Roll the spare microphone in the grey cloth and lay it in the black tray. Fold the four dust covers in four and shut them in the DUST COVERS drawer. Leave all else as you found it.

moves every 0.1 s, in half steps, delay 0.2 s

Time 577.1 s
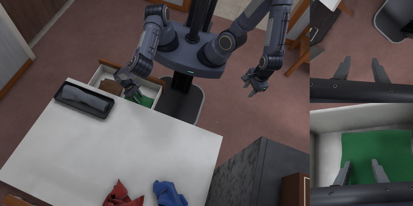C562 R492816423549584478459500409044e494703403 L628734390500600500477500597045e628620446

R472484517494500490500e463508510
R467484519496500489500
R458486525496500489500
R453488527496500491500
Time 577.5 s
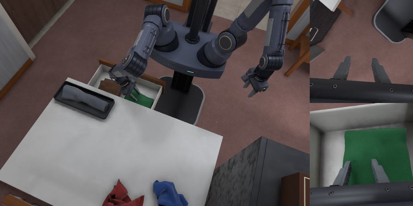C562 R487813426555580475459499409044e487704405 L628734390500600500477500597045e628620446

R449490529496500491500
R449492529496500491500
R466494522e468514517
hold
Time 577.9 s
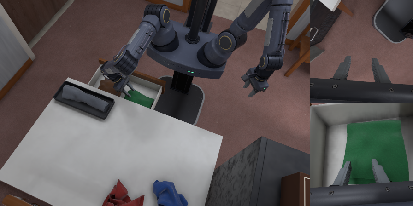C562 R476811431560575473459500409044e475707410 L628734391500600500477500597045e628620446

hold
hold
R507496495503512503500
R512492491507526508500
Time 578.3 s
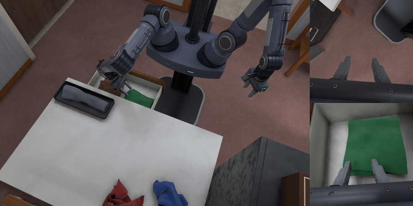C562 R475811432560575473459500409044e474708411 L628734390500600500477501597045e628620446

R516490487511534511500
R516492487511536513500
R516494487511536513500e533474485
R515494488511534511503
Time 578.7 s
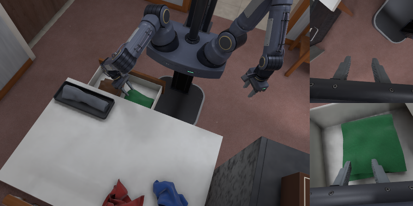C562 R477809430549581466441502420044e477702409 L628734391500600500477501597045e628620446

R515494488511534511500
R514496486511534513500
R515498488513534512500
R515498488513534510500
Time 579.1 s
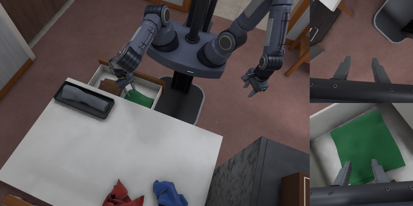C562 R480808427533587463423502437046e484696406 L628734391500600500477500597045e628620446

R515498488511534511500e547478488
R515500488511534511500e551476487
R517502489514534508500e548474490
R518502486514536503500e537472496
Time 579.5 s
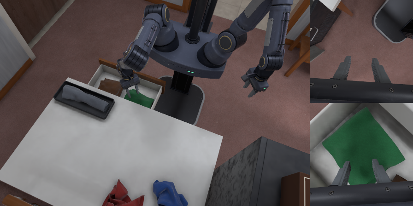C562 R483808424517592464410500457047e493692404 L628734390500600500477501597045e628620446

R521504483513536501500e533470498
R521504481513536499500e534476499
R522506479513536499500e532476500
R522508479513536499500
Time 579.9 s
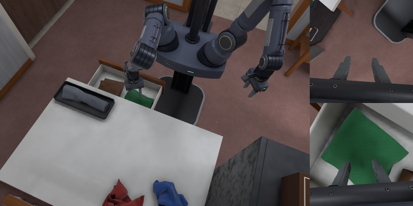C562 R487809421508595470402502482047e500686403 L628734391500600500477500597045e628620446

R520510479513536499500
R519510482513536501500
R518512485513536501500
R516512485513536499503
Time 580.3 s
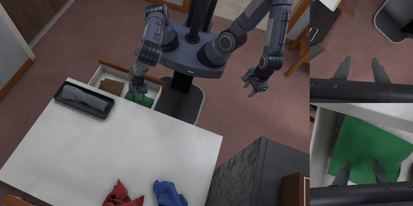C562 R491811416501598478400503508047e505682403 L628734390500600500477501597045e628620446

R512512491513536499500
R509512494513534499500
R507514497508522499500
R504518499
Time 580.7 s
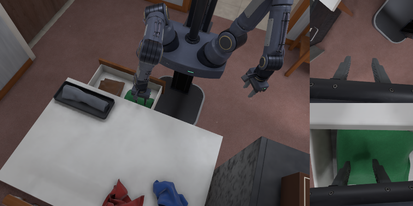C562 R494814414497599488406501533049e505680404 L629734390500600500477500597045e628620446

R502522499
R501524502
R500524500
R501524502
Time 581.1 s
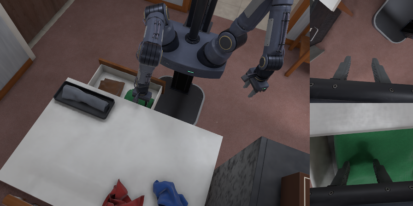C562 R495818413497599489407501537050e505684403 L629734390500600500477500597045e628620446

R500516500
R501506502500500500497
hold
hold
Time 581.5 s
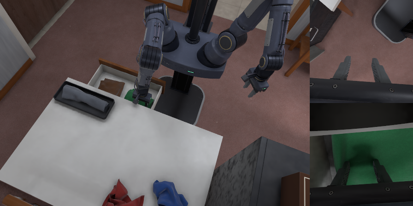C562 R495822413496599490407501537050e505688402 L629734391500600500477501597045e628620446

R500502500500498500508
hold
hold
hold
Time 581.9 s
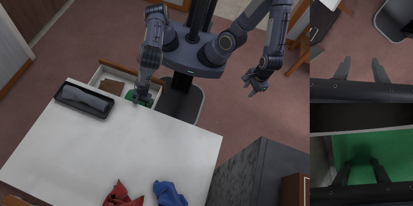C562 R495822413496599490407500537048e506688402 L629734390500600500477500597045e628620446

R497500510
R497500519
R494502524
R494502524
R495502526
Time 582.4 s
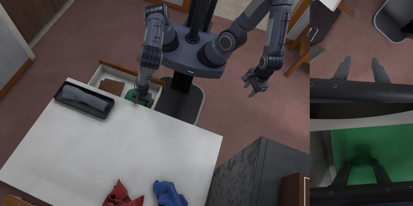C562 R494822415496599490407500536048e506688402 L629734390500600500477500597045e628620446

R496502527e507512497
R495502526e507512497
R495502526e497512499
R494502528e493510498
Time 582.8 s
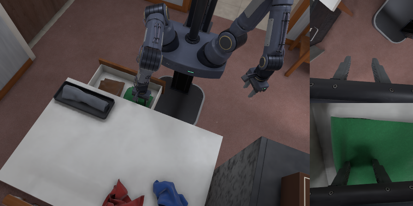C562 R494822419496599490407500536048e506690402 L629734390500600500477500597045e628620446

R493502526
R495502526
R497502525
R497502519
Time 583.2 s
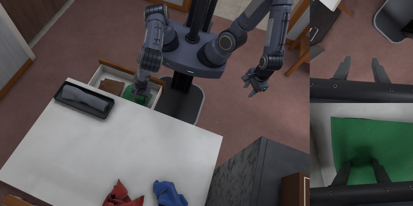C562 R493822424496599489407500536048e505692402 L629734390500600500477500597045e628620446

hold
hold
hold
R500486504504502499500
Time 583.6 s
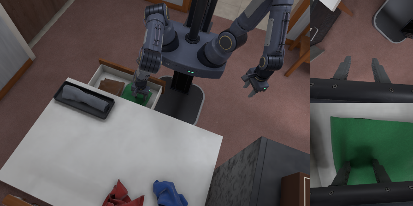C562 R492822426496599489407500536048e505693401 L629734390500600500477500597045e628620446

R500472504507502497500
R501470502509500496500
R503476501509500496500
R507482497508500499500
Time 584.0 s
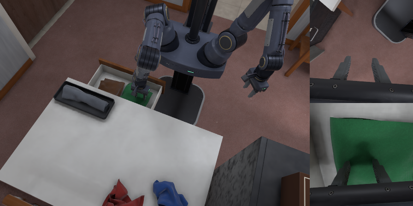C562 R492818426498600494407500537048e502687403 L629734390500600500477500597045e628620446

R514488492
R522492485503500503500
R529496482506500504500
R536498477
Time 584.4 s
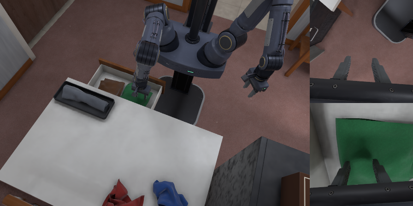C562 R495815425498600498407498537048e504682403 L628734390500600500477500597045e628620446

R538498476503500503500
R526498483
hold
hold
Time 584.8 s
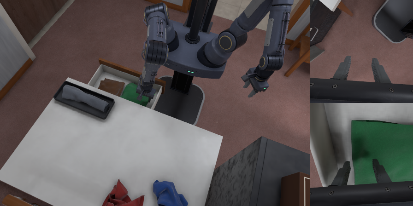C562 R502815420495600501407495537048e513680403 L629734390500600500477500597045e628620446

hold
hold
hold
R496498501
hold
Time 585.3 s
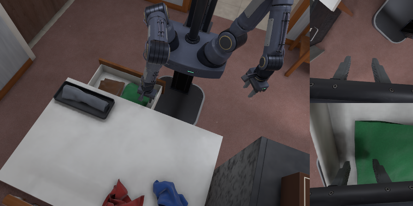C562 R502815420495600501407495537048e513680403 L629734390500600500477500597045e628620446

hold
hold
R502510499503500501500
R504522499
R503526497503500503500
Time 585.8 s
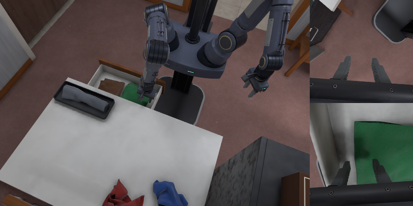C562 R501815420495600501407495537048e513681403 L629734390500600500477500597045e628620446

R500522500
R500516500501500502500
R499514503
R500512500
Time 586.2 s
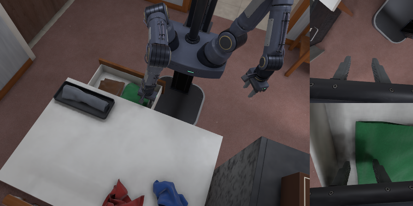C562 R502820419494600503407493537048e515685402 L629734390500600500477500597045e628620446

R498512501
R499510503
R499508503
hold
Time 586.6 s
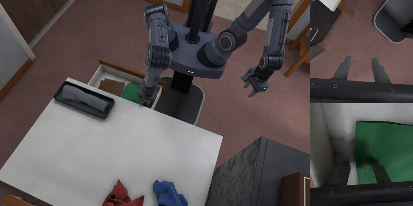C562 R502822419493600503407493537048e515688402 L629734390500600500477500597045e628620446

hold
R499506503501500502497
R495506504501500502492
hold
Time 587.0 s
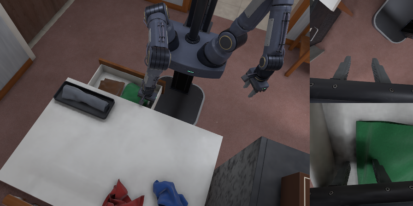C562 R502822419494600503407493537048e514688402 L629734390500600500477500597045e628620446

R493506505501500502487
R491504506
R491504506500500500493
R491504506
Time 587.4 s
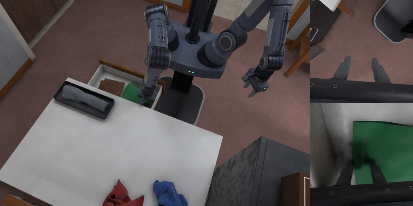C562 R502822419494600503407493537035e514688402 L629734390500600500477500597045e628620446

R493504505500500500497
R493504505
R493504505500500500496
R493504505
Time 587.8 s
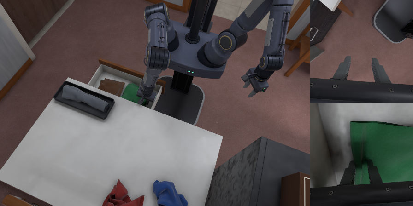C562 R500822420493600503407493537025e513688402 L629734390500600500477500597045e628620446

R495504504500500500494
R493504505
R493506505500500500493
R493504505
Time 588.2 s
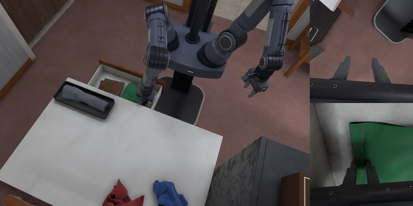C562 R499822420493600503407492537018e513688402 L629734390500600500477500597045e628620446

R493506505499500498493
hold
R495506504500500500494
R498506505500500500494
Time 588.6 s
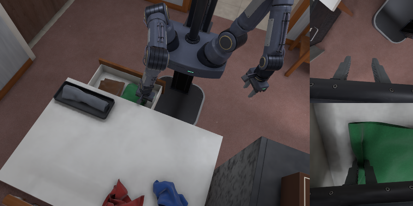C562 R498822420493600503407493537012e511688402 L629734390500600500477500597045e628620446

R498506505502500499494
hold
hold
hold
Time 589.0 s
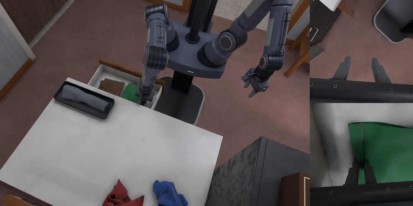C562 R498822421493600503407493537011e511688402 L629734390500600500477500597045e628620446

R497492503499500498500
R497478503
R497470503499500496500
R499466503
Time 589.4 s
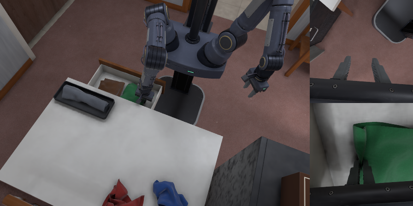C562 R498820421494600503407493537005e510686402 L629734390500600500477500597045e628620446

R499462503499500496500
R499462503499500496500
R499460503498500494500
R497458503498500494500
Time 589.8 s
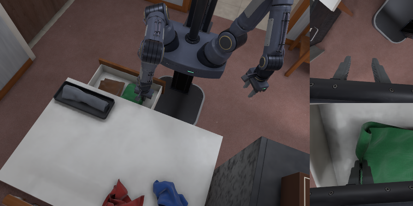C562 R497813421496600502407496537004e506678404 L629734390500600500477500597045e628620446

R496458501497500493500
R497458503497500493500
R497456503497500493500
R497454503498500494500
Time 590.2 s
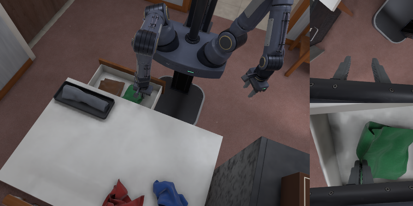C562 R497804421501600500407501537004e498669409 L629734390500600500477500597045e628620446

R496456501497500493500
R496458501497500493500
R497460503497500493500
R497458503497500493500
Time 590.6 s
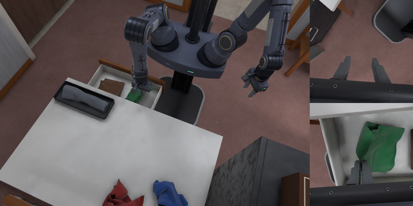C562 R496796421506600498407506537004e489659416 L629734390500600500477500597045e628620446

R499460503496500491500
R498460501496500491500
R499462503496500491500
R499462503496500491500
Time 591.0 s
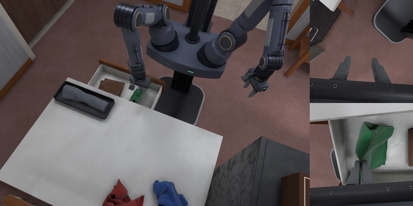C562 R496787421512599496408512536004e480652426 L628734391500600500477500597045e628620446

R499464503496500491500
R500466500496500491500
R501478502
hold
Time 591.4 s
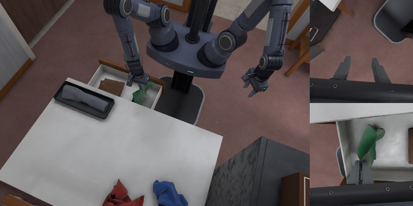C562 R496780421518598493409519536004e471646438 L628734391500600500477500597045e628620446

R501498502
hold
hold
hold
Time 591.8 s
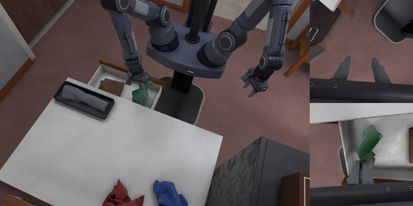C562 R496779421519598493409520536004e470646440 L628734390500600500477500597045e628620446

hold
hold
hold
hold
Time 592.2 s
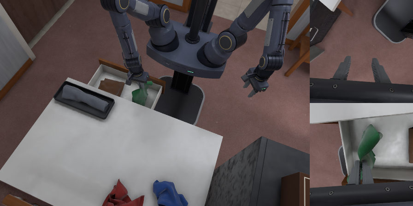C562 R496779421519598493409520536004e470646440 L628734391500600500477501597045e628620446

hold
hold
hold
hold
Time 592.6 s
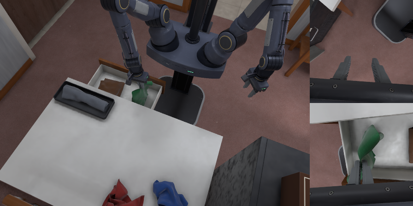C562 R496779421519598493409520536004e470646440 L628734391500600500477501597045e628620446

hold
hold
hold
hold
hold
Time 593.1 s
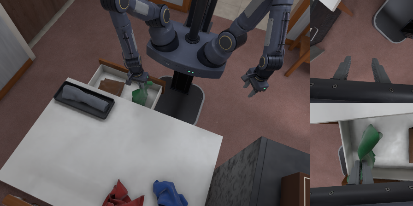C562 R496779421519598493409520536004e470646440 L628734391500600500477501597045e628620446

hold
hold
hold
hold
